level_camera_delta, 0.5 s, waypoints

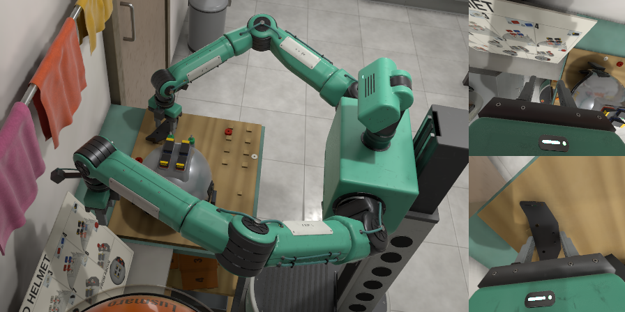R -121 1300 1237, 1 100 0, 86 -1 -50, 53. L -215 1038 690, 1 100 0, 11 0 99, 45. Base. Camera 1350, 7 75 65, 100 -10 0

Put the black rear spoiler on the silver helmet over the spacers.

R514400459500433501494 L500500500 B500500500
